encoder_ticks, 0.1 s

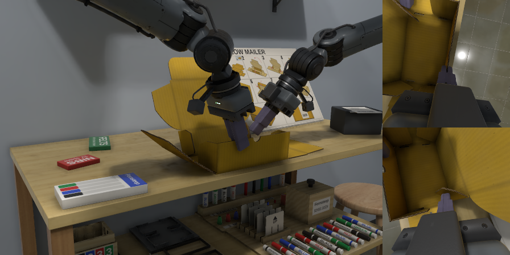R joints 12 46 -56 104 -31 -24 11, 364 -104 56, 27 54 -80, 96 -11 25, 0. L joints 39 39 -92 112 -44 -37 47, 254 40 62, 2 -37 -93, -100 -1 -2, 2. Torso joints 550. Base. Camera -326 535 254, 83 -52 -21, -54 -84 0
2188,2569,1413,3235,1694,1774,2171,0,2495,2489,1006,3325,1553,1626,2584,2,550,0,0,2048

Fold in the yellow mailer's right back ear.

2198,2504,1385,3229,1728,1640,2153,0,2495,2488,1006,3323,1552,1630,2583,0,550,0,0,2048
